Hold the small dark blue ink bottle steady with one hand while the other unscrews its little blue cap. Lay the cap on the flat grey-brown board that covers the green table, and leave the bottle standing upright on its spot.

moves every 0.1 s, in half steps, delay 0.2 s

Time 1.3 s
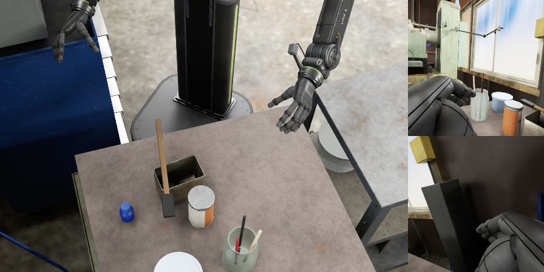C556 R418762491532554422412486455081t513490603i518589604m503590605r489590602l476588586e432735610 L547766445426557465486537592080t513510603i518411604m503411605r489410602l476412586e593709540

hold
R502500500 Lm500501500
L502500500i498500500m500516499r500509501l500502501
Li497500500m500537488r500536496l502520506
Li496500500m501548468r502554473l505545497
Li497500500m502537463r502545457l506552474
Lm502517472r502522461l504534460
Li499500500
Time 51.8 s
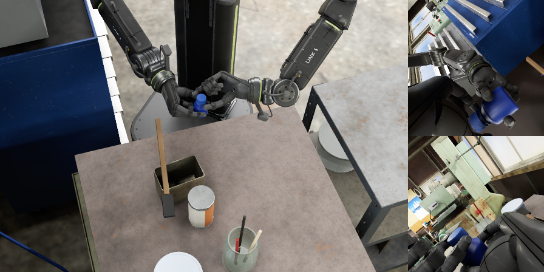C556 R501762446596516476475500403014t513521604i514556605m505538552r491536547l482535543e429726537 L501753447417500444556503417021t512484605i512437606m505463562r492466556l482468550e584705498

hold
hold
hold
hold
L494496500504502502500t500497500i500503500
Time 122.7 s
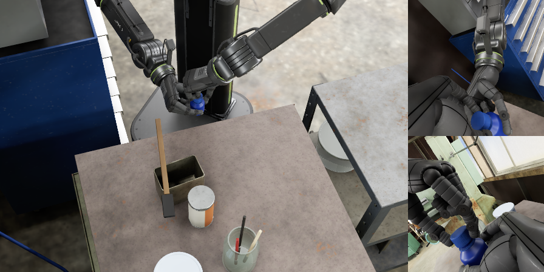C556 R500761447592528471470500405013t514520604i514553605m505539551r491536547l481535542e429730543 L498750447500600500598500480015t513480605i513441606m506463557r492467552l482467546e576671473

Lm500500502r500500501
Li500501500r500500501l500500501
Lm500499501
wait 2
L500500502500512500500
L500500502500534500500
L500498502500556500500
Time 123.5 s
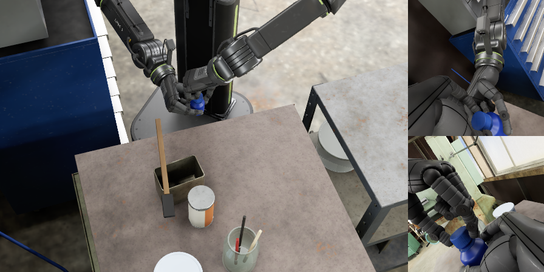C556 R500761447592528471470500405013t513520604i514553605m505539551r491536547l481535542e429730543 L498750447500600500598500480015t513480605i513442606m506464562r492467555l482467550e576671473

L500498502500566500500
L500498502500570500500
L500498504500570500500
L500498504500572500500
L500500504500572500500
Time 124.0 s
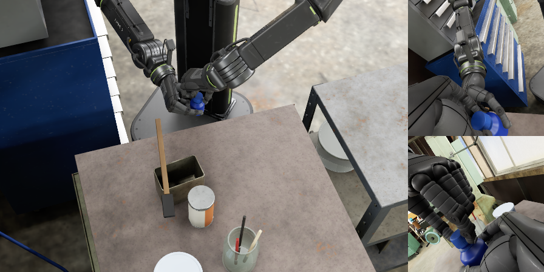C556 R500761447592528471470500405013t513520604i514553605m505539551r491536547l481535542e429730543 L498750447500600500581500442015t513480605i513442606m506464562r492467555l482467550e571673469

L500500502500570500500
L500500502500570500500
L500498502500570500500
L498498502500570500500
L498500502500568498500
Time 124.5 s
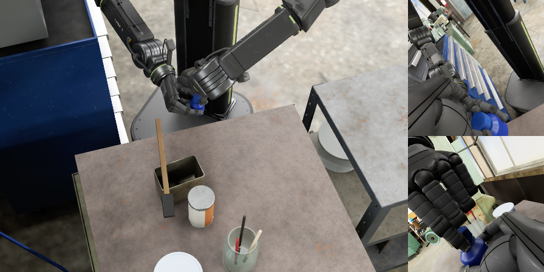C556 R500761447592528471470500405013t513520604i514553605m505539551r491536547l481535542e429730543 L498751448500600500541500409015t513480605i513442606m506464562r492467555l482467550e560675464

L500500502500566498500
Rt499517496 L502498500498564498500
L502498500498562500500
L502498500498564500500
L502498502500566500500
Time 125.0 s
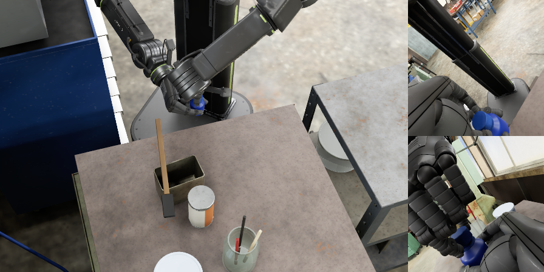C556 R500761447592527471470500405013t513520605i514553605m505539551r491536547l481535542e429730543 L498751448500600500492500400015t513480605i513442606m506464562r492467555l482467550e547671460

L502498502500568498500
L502498502500570498500
L502498502500570498500
L502498502500570500500
L502498502500570500500
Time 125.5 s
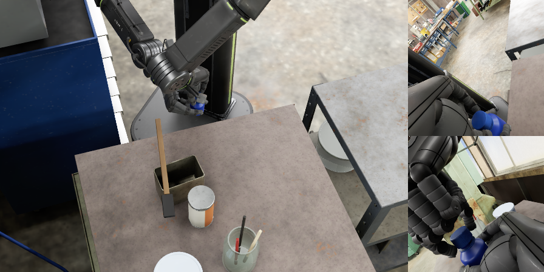C556 R500761447592527471470500405013t513520605i514553605m505539551r491536547l481535542e429730543 L498751447500600500445500417015t513480605i513442606m506464562r492467555l482467550e533661458

L504498500498570500500
L502500502498570500500
L502500502500570500500
L502500502500570498500
L502498502500570498500
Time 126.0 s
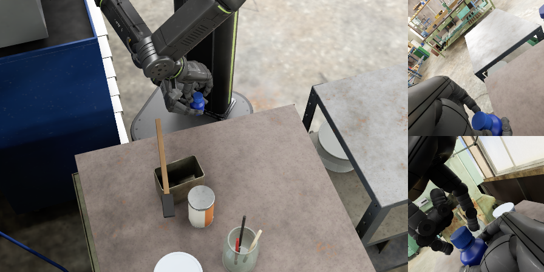C556 R500761447592527471470500405013t513520605i514553605m505539551r491536547l481535542e429730543 L498750447500600500410499455015t513480605i513442606m506464562r492467555l482467550e527657458

L502498502500570500500
L502498502500570500500
L502500502500568500500
L502500502500548500500
hold
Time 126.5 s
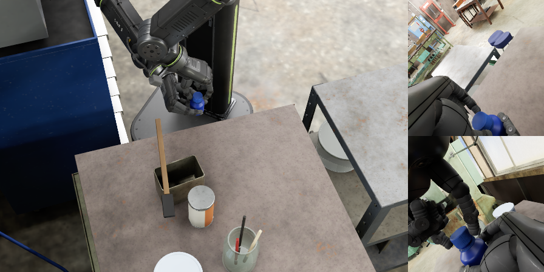C556 R500761447592527471470500405013t513520605i514553605m505539551r491536547l481535542e429730543 L498750447500600500400500506015t513480605i513442606m506464562r492467555l482467550e524653458

hold
hold
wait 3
Lt500494500i500507500
hold
Lt500494500i501508500
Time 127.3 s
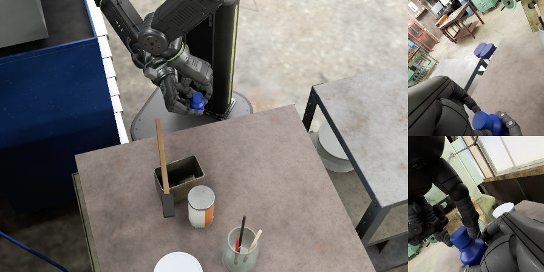C556 R500761447592527471470500405013t513520605i514553605m505539551r491536547l481535542e429730543 L498750447500600500402500522015t513480605i513442606m506464562r492467555l482467550e524651459

Lt500497499i501506498
Lt501492498i502510497m500500499r500499499l501500499
Rt500517495 Lt501490497i502512496m500500497r500500497l501500498
hold
Lm500500497l501500498
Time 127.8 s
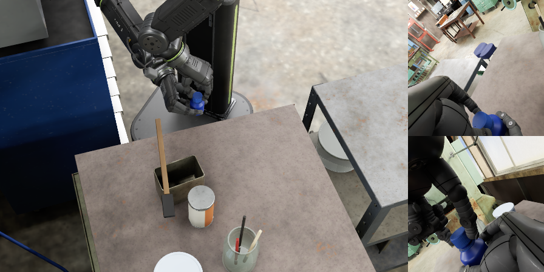C556 R499761447592527471470500405013t513520605i514553605m505539551r491536547l481535542e429730543 L498750447500600500402500522010t513478605i513446606m506464562r492466555l482467550e524651459

Lm500500497r500500498l500500498
Lr500500498
hold
Lm500500497r500500498l500499498
hold
hold
